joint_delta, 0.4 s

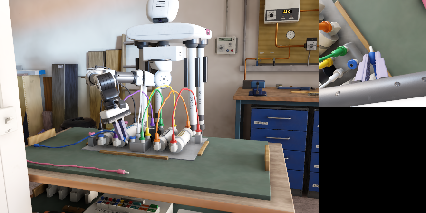R joints 50 95 -90 92 -72 84 -24, 772 20 102, -7 25 -97, 91 -39 -17, 13. Torso joints 671. Base. Camera 1785 527 429, -93 -32 -18, -32 95 -2

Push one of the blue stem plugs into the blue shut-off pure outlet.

R453553464463530576636487
